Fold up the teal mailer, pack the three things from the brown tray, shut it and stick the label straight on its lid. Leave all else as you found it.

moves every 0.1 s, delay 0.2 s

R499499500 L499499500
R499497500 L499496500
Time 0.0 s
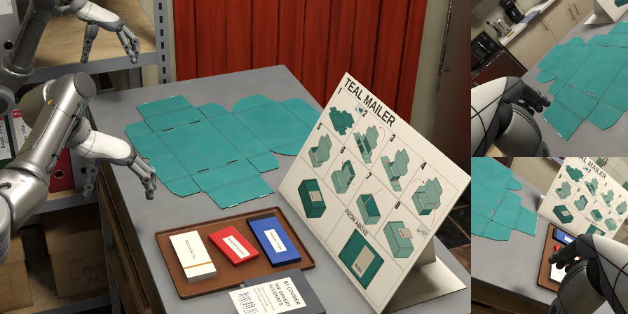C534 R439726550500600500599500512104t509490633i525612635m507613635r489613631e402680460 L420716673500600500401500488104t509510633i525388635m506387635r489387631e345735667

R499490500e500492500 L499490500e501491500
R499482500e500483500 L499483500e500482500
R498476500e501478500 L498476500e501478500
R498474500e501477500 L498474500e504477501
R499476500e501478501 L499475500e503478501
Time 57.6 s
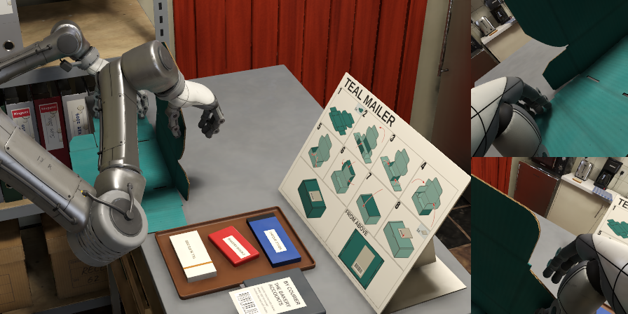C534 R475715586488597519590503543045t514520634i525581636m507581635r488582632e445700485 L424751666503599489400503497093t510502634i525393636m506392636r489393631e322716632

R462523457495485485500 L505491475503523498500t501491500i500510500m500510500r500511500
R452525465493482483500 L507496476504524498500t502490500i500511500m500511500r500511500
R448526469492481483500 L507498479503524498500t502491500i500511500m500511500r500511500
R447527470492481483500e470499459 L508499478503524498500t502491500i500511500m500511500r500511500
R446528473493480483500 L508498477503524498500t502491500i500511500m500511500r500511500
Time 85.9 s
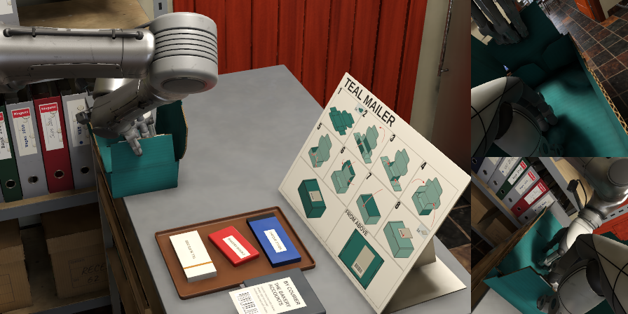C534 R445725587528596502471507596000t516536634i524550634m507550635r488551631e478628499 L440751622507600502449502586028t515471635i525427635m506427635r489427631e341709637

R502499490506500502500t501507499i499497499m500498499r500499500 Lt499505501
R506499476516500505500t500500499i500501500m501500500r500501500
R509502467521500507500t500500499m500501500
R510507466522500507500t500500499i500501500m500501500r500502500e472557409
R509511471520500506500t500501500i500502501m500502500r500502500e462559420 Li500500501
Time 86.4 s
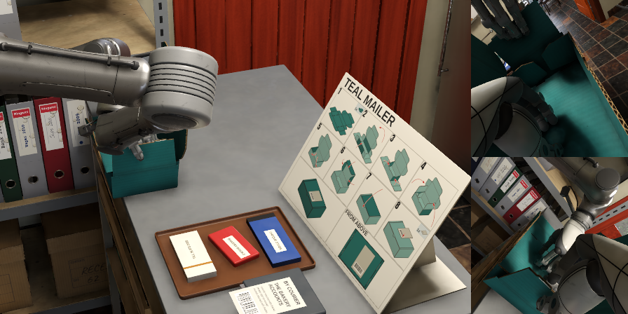C534 R446725581523596516472491595000t516534634i524550634m507551635r488551631e477635485 L440751622507600502450502586027t515471634i525427635m506427635r489427631e341709637

R507513477517500505500t500499500i501508502m500503500r500503500e454561434
R506510479513500503500t499497500i501510501m500507500r500507500
R506500482t499492500i501518500m500513500r500508500
R506489484503500502500t499491500i501517500m500517500r500518501 Li501500500
R507481481505499505500t498490500i501517500m500517500r500513500 Lt499502501
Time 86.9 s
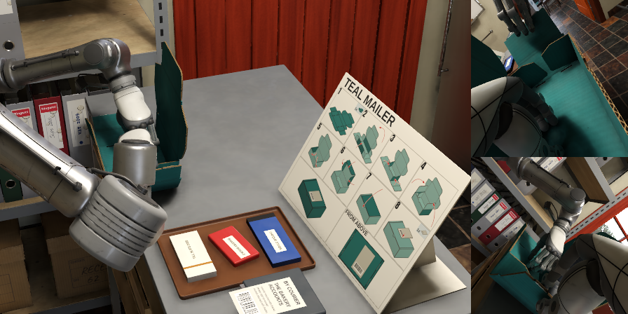C534 R450728568515588545473460588009t515530634i524555636m507556635r488557631e458664446 L440751622508600501450503586029t515472634i525428636m506427635r489427631e341709637

R508484474510497508500t498490500i500513500m500515500r500515500
R509496467515495512500t499491500i500511500m500512500r500511500
R510512466520495514500t499495500r500510500 Li500500499
R509529473523497512500t500499500
R505540487522500509500t500501500
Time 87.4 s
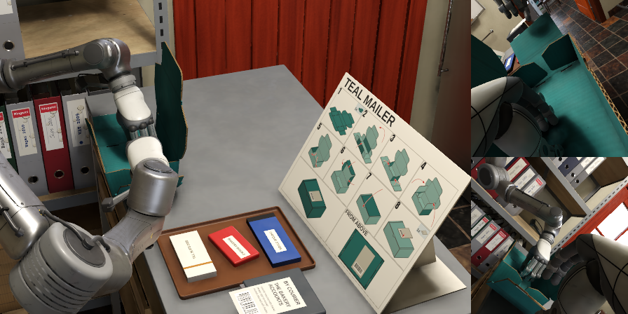C534 R453722555499580560475441577047t513516634i525579635m507579635r488578632e441671429 L440751622507600502449502586028t515472634i525427636m506427635r489427631e341709637

R498541506517501507500t500502500
R493534520511500504500t500503500
R492518526505500502500t501503500 Lt500502501
R492501525t501503500 Li500500501
R492489524501500500500
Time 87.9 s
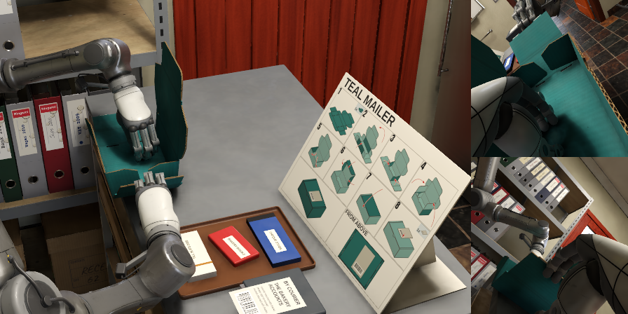C534 R453739555488556582484417554048t513517634i525581635m507581635r488582631e421698437 L440751622507600502450502586028t515471634i525427635m506427635r489427631e341709637

R492484525502500500500
R491484527504501501500t500501500
R491487527505501502500
R491490527m499500501
R492493527500500500500
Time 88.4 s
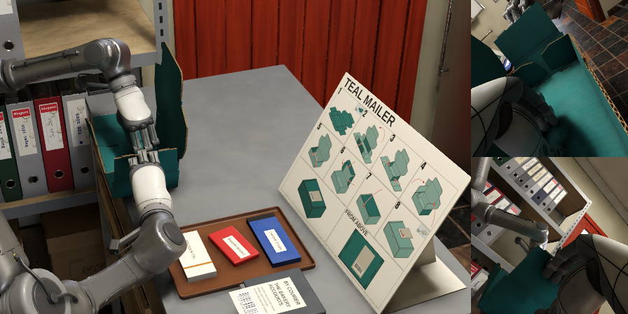C534 R449733569488551585485414549045t514520634i525581635m507581635r488582631e421703444 L440751622507600502450502586028t515472634i525428636m506427635r489427631e341709637

R492495525497500499500
R493497523494500498500 Li499499500
R494500519491500497500
R495502516488500496500
R495503513485500495500i500502500
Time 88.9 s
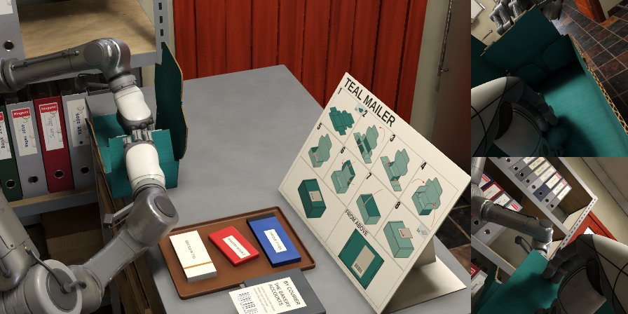C534 R445730582489555583484417554044t514520634i525579635m506581636r488582631e423706452 L440751622507600502450502586028t515471634i525428636m506427635r489427631e341709637

R496504511482500494500
R497504509479499494500
R497504508478499494500i500501501 Li501499499
R498504506479500493500
R499503504482500494500 Li501499500
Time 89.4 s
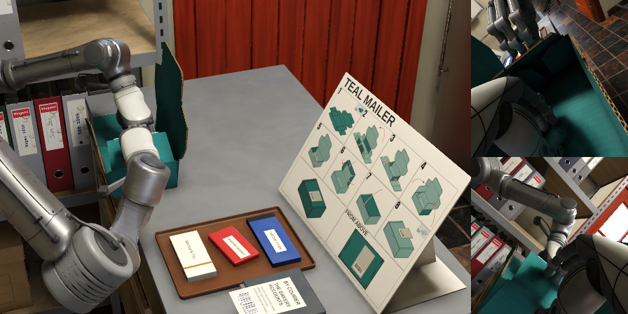C534 R443733587495580560477441577045t514520634i525582635m506581636r488582631e443692455 L440751622507600502450502586028t515471634i524427635m506427635r489427631e341709637

R500501501490500497500 Li500500501
hold
Ri501498500
Ri501497499 Li500501500
hold
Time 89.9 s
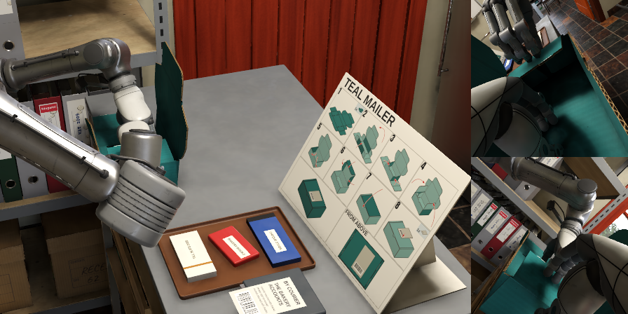C534 R443734588501590543474459587046t514520634i524584636m506581636r488582631e463671465 L440751622507600502450502586028t515471634i525427636m506427635r489427631e341709637

Ri500496499
hold
R501503502497499500500t499496500i500501500m500504499r500504500
R503507503495499500500t499493500i500505500m500507499r500507500
R505508504492499500500i500507500
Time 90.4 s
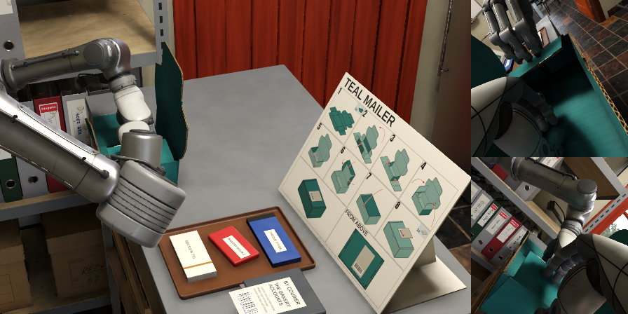C534 R443735588501591542473460588046t514520634i525582635m506582636r488582631e464670466 L440751622507600502450502586028t515471634i525427636m506427635r489427631e341709637

R505507506488499500500i499506500
R506505508485499500500i499504500
R508504508483499499500
R508503506486500499500i500499500m500500501 Li499500500
R505501503492500499500
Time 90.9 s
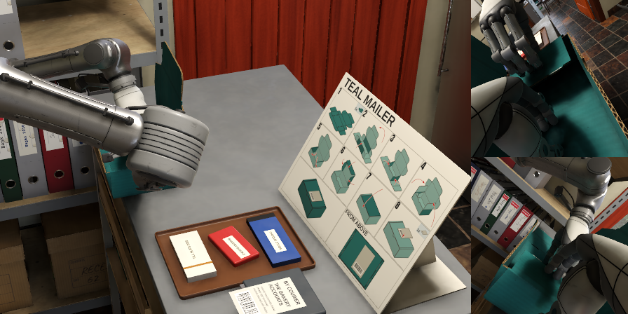C534 R446738589500597524472476593060t512513634i525590635m506589634r488589631e472656479 L440751622507600502450502586028t515472634i525427636m506427635r489427631e341709637

hold
Rm500499501 Li500501499
hold
hold
R501503502497500500500t501504500i500496500m500496500r501496500 Li500499501
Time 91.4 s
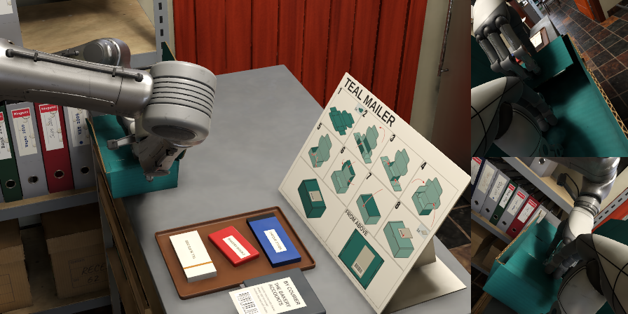C534 R448738590501599515472486595061t512513634i525589635m507590636r488589631e476644491 L440751622507600502450502586027t515471634i524428635m506427635r489427631e341709637

R504505504493500501500t501507500i500493500m500492499r501493500
R504508505492500501500t502510500i500490500m500499499r500490500
R502509506493500500500t502510500i500489500r500495500
R500510504495500499500t500504499i500499500m500499500r500499500 Li501500500
R500510503495500498500t499501499
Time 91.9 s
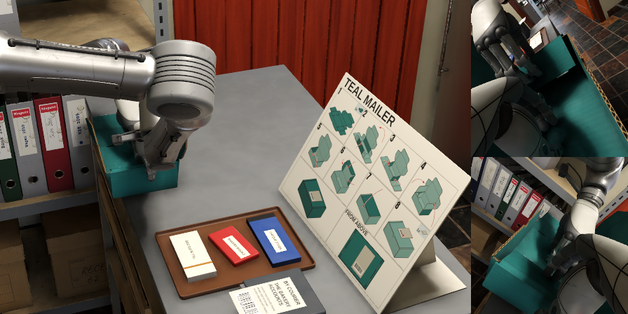C534 R449741591499600505471495596045t514522634i525580635m507587635r489580631e477638501 L440751622507600502450502586028t515471634i524427636m506427635r489427631e341709637

R500511502495500498500t500504499i500499500m500492500r500498500
R500511500495500498500t500504500r500496500 Lt499503501
R500510500496500499500t500504500
R500508500497500499500t500504500i500497500m500498500r500496500
R500507500t500505500i499497500m500498500r500497500
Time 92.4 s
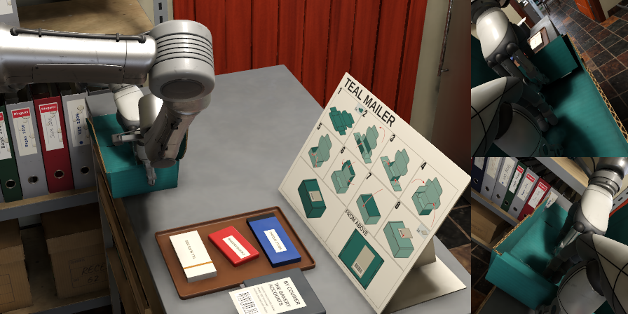C534 R449746591502600497471503596038t514525633i525578635m507580635r489578631e476636509 L440751622507600502449502586028t515471634i525427636m506427635r489427631e341709637

R500506500t500506499i499497500m500498500
R500505500t500508499i500496500m500497500 Lt499504501
Rt500509498i500495499m500497499
Rt500510498i500495499m500497500r500499500
Rt500511498i499494499m500497500
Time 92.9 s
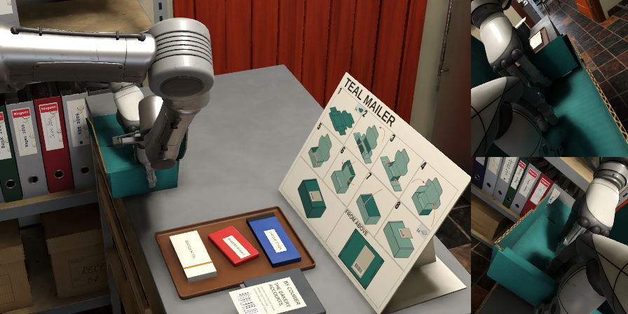C534 R450748591503600496471505596034t515527634i525576635m507577635r489575631e476636511 L440751622507600502450502586028t515471634i525427635m506427635r489427631e341709637

Rt500512497r500498500 Li499500500
Rt500514497i499494499m500497499
R499502501498500499500t500515497i500493499m500497499
R499503501497500499500t500516496m500496499r500498499 Li500499500
R500501500497500499500t500516496i499492498r500497499
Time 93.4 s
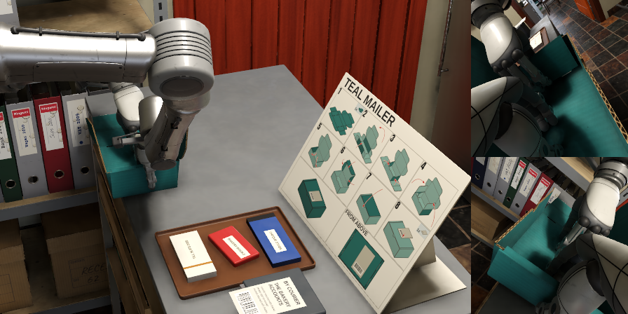C534 R450749591503600495472506596030t515528633i524574635m507575635r489573631e476636511 L440751622507600502450502586028t515472634i524428635m506427635r489427631e341709637

R501500498t500518495i499492498
R502499497t500518495i499490498m499495499
R503497495t500518495i499489498
R503495495t500518495i499487497m499493498r500497499
R503494495t499517495i498484496m500490497r500496499
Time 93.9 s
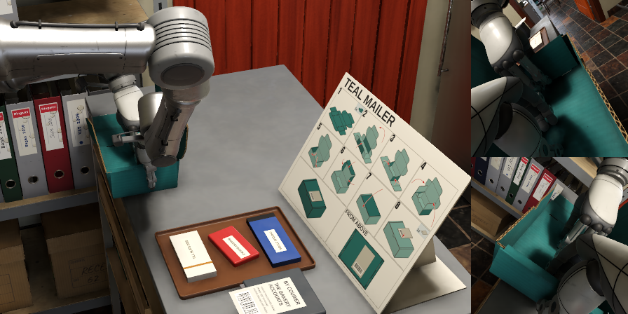C534 R450748590504600492471509595025t516534633i525575636m506576635r489573631e475633514 L440751622507600502450502586028t515471634i524427635m506427635r489427631e341709637

R502493495t499517495i498482495m500489497r500495499
R502493495t499517494i498480494m500488496 Li501501500
R502494496t499518493i498480494m500487496r500494499
R502494498t499519493i498479494 Lt499507502i500503500
R502496498t499520492m499487495r500494498
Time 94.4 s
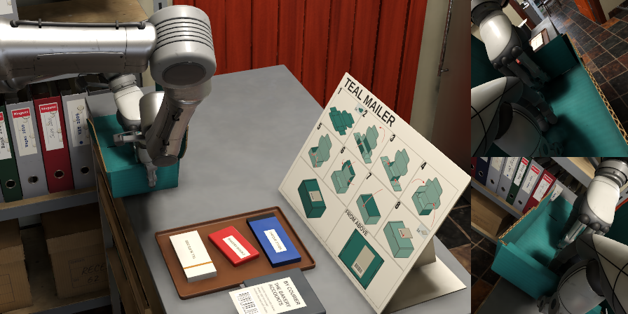C534 R451747588504600492471509595022t516537633i525574636m507575636r489573631e476632512 L440750622508600500450504586027t515469634i525425635m506427635r489427631e341709637

R502498498t498521491i497479493r500493498 Lt499508502i500504500
Rt498522491i497479493m499487495
R502498498t498523490i497478492 Lt498510501i500505499
Rt498524490m500487495 Li500505499
Rt498525489i498477492m500486495 Lt498511501i500505499
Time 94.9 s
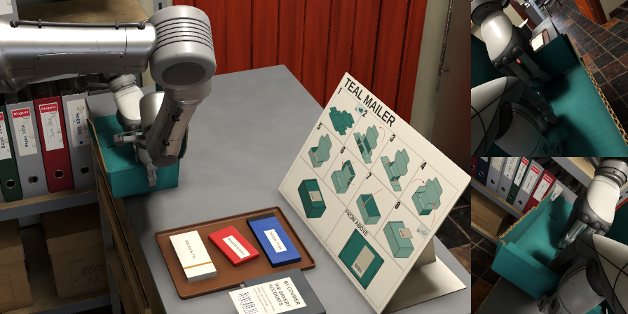C534 R451747588504600492471509595020t516537633i525573636m506574635r489572631e476632512 L440750622508600500449504586026t515469634i525425636m506427635r489427631e341709637

Rt498525489 Li500505499
R501497497503500501500t498526489i497476492
R503497495506500502500t498527488i497476491m499486494r500493498 Li500505499
R503497494509500503500t498529487i497474491m499484494 Lt498511502
R503497494511501503500t498529487i497473490
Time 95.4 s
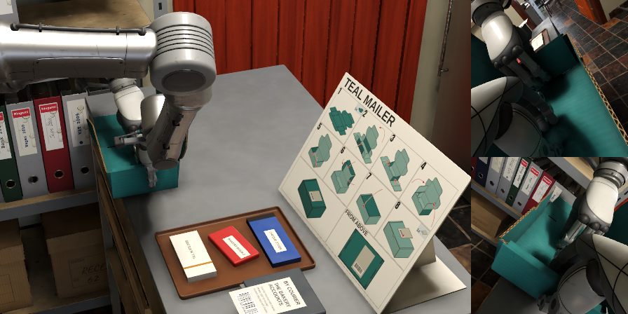C534 R451748588503600495471506596019t517538633i525573636m507573636r489572631e476634510 L440751622508600500450504586026t515469633i525427635m506427635r489427631e341709636

R502497495511501503500t498529487r500492498 Li499504500
R503496495510500502500t498528487m499484493 Lt498512502
R503496496508500502500t497528487 Lt498513502
R502496497506501502500t497527487r500491497 Li499501500
R502496497504501501500t497527488m499484493 Li499500500
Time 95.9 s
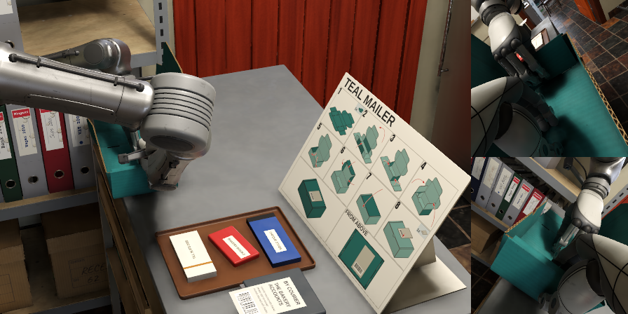C534 R451748587497599513471487595016t517540632i526572636m507572636r489572632e475651489 L440751622508600500450504586024t515469633i525430635m506427635r489427631e341709636

R502496498t497527488 Lt498514503
Rt496526488 Li500499501
Rt496526488 Li500498501
Rt496526488 Lt497516503
Rt495526488 Lt497517502
Rt497523490i496476491m500485494r500492497 Li501497500
R502497499t497511496i498489497m500493498r500496499 Lt497518502
R502498500t500499500i501500500m499500500r500501500 Lt497519502i501496500
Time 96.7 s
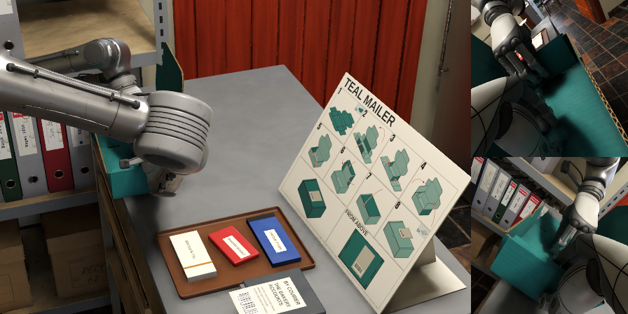C534 R451748587496599516472484595016t517540632i526572636m507572636r489572632e474653486 L440751622508600501450503586023t516468634i524430635m506427635r489427631e341709637

R501498500i501501500m499501500
R501499500r500501500 Lt497520502i499500500
R498499503496500499500t500500499i499499499m500500499 Li500501500
R495500507490500497500 Lt497519501
R495501508485500495500 Lt497519501
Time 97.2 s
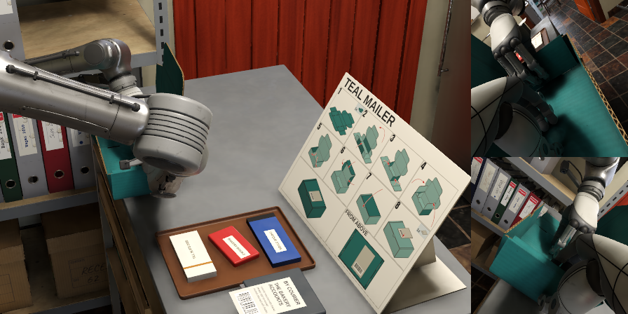C534 R452748587496599516472484595021t517538632i527575636m506575637r489575632e474654486 L440751621508600501450503586027t515470634i525426635m506427635r489427631e341709636

R496503507483500494500t500499501i499499500m500498499r500498499
R497503505484500495500t499497501i499498499r500497499
R498503504486500496500t500505499i499495499m500497499r500495500
R499502502491500497500t501514496i499492498m500497499
R500500501t502518494i499492498m500496499
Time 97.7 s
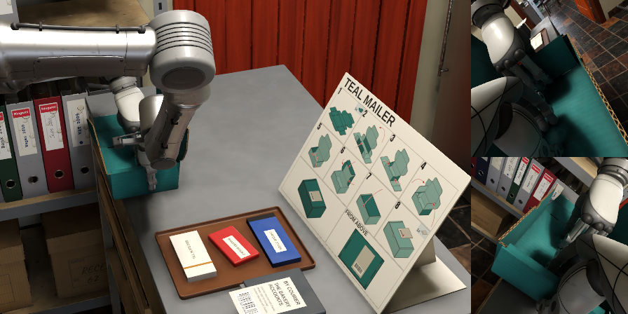C534 R450749589504599489472511595026t516532633i525573635m506574635r489572631e476634513 L440751621508600501450503586028t515471633i525426635m506427635r489427631e341709636

Rt501516495i499494499m500496499r500497499
Rt501512496r500496499 Li499501500
Rt500508498i500496499 Lt497517502
Rt500506499i500498500m500499500r500497499
Rt500513496i499494498m500498499r500497499
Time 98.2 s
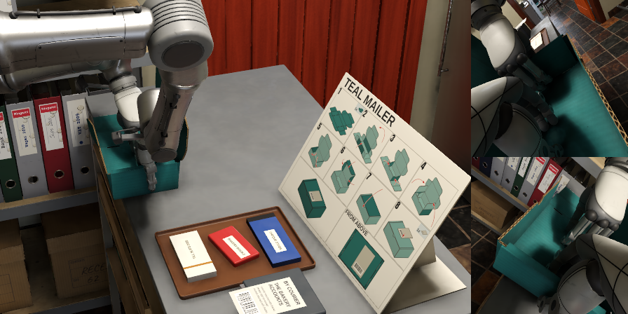C534 R451750588506599484472517594017t516536632i525569635m506570634r489568632e474628522 L440751621508600501450503586028t515472633i525427635m506427635r489427631e341709636

R500499501t502527489i498488496m500494498r500495498
R500499499t504535484i498483494m500492497 Lt497516503
R500499499501500500500t503532484r500495498
R500497500503500501500t502530485i499483494m500491497r500494498
R500496499505500502500t502528486i498483494m500491497 Li501500500
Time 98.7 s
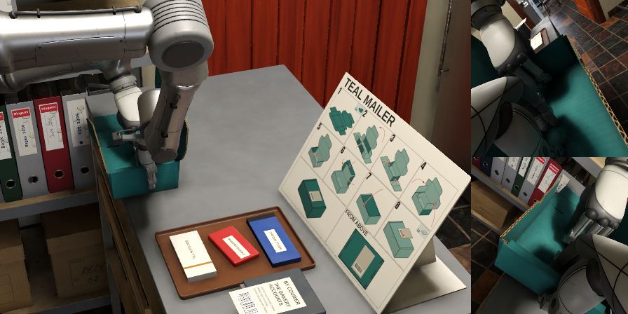C534 R451750588506599484472517594009t517542631i524567634m506567633r489567631e474628521 L440751621508600501450503586028t515472634i524428635m506427635r489427631e341709636

R501496498507500502500t502528487i498482494m499490497
R500496499509500502500t501527486i497481493m499489496r500494498 Lt497515501
R500496499510501503500t501527487i497480493m499488496r500493498
R500496499511501504500t501528486i497480492m500488495
R500496499511500503500t501528486i498480492m500488495 Li500499500
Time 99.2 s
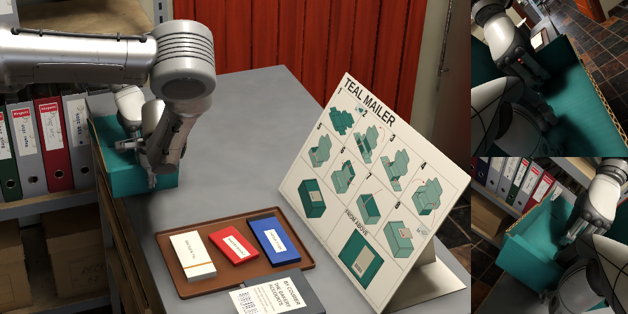C534 R451749587502600498471502596005t518545631i524566635m506566635r489566631e477639504 L440750621507600501450502586028t515472634i525428635m506427635r489427631e341709637

R500496499510500503500t501528486i498479491m499487494r500492497
R501496499508501502500t501528486i497480492
Rt500527486 Li500498501
Rt500527486m500487494 Lt498514502
Rt500527486
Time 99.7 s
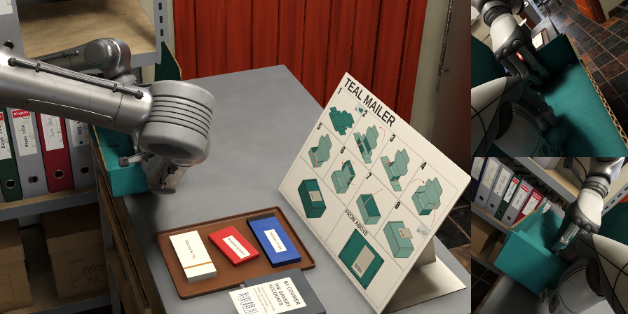C534 R451748587497599513472487595003t518546631i524565635m506566635r489566631e475651488 L440750621508600501450503586028t515472634i525428635m506427635r489427631e341709637

Rt500527486 Lt498513502i500497501
Rt499527486
Rt499527486
R500497501499500500500t498522489i499482492m499488494 Lt498513501
R500498503495500498500t497518492i499485494m499489495 Li499497501
R500499505491501497500t496515494i499487495m499490495r499493497
R499500506489501496500t496514495i498489496m500491496
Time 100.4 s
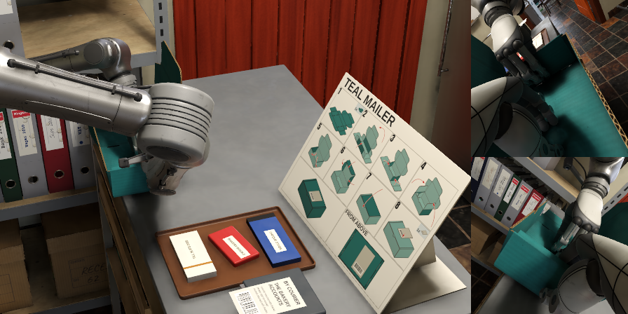C534 R452748587497599512471487595003t518546631i524565635m507565635r489566631e475651489 L440750622508600501450503586028t515471634i525428635m506427635r489427631e341709637

R499499505489500497500t496514495i499491497m500492497r500495498 Li500497501
R499498503491500497500t496515494i499493498m500494497r500497499
R499499502494500497500t495515494i499494498 L496510502
Rt495515494m500495497 L496507502i501497500
R500499501t495514494i499494498 L496503502
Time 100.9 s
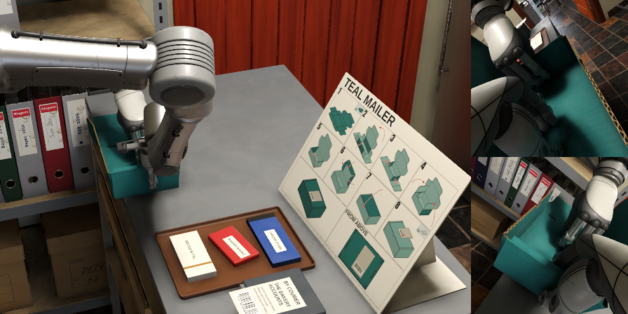C534 R452749588502600495471505596005t517543633i526563635m506564635r489564630e476636508 L440751622508600501450503586028t515472634i524427636m506427635r489427631e341709637

R500498501499501500500t495514494 L496500502t498512502
R500497499499500500500t495514494i499493498m499493497 L497498501t498510501i500501500
R502498498t494514495 L499498499499499500500t499506501i500503500
R507499496500498500500t494514495 L503499496500497500500t500501500
R513499493500495500500t494514495i499494498r500498499 L508499491500495500500t501496500
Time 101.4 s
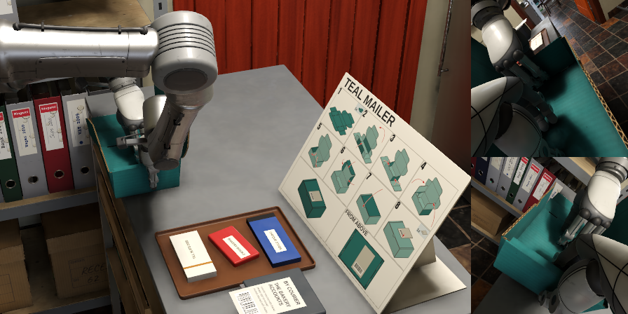C534 R452749588503600492471509595005t517543632i525564635m507564635r488564630e476633511 L440750622507600501450503586038t513480635i525424636m506427635r489427631e340709637

R519500490500493500500t494515494 L511499488500493499500t501492499e508505486
R524500489500491500500t494515494 L514499485500491499500t502491499
R528500488500490500500t494514494 L516499482500490500500t501493499
R531499488500489499500t493514495 L518499480500489500500
R532500487500489500500t493514495i499493498r501499500 L519499480500488499500e512500489
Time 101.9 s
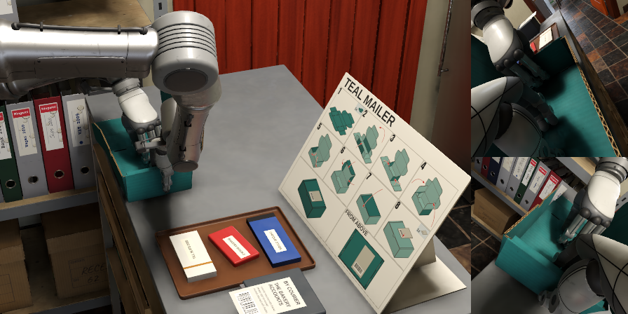C534 R461749584504600493461509592005t517543633i525564635m506564635r488563630e477632508 L445750617507600501441504580033t514476635i525427636m506427635r489427631e343711631

R532500488500488500500t493514495e500508497 L519499479501488499500e511496499
R531499489500488499500t493514494e499509500 L519499480501488499500e513494503
R529499490499489499500t493514494r500499500e499508503 L517500481500489500500e513495501
R525499491499491500500t493514494e498509505 L516499483500490499500t500499500e513495499
R520499493500492500500t493514494 L513499486500492499500e512495500
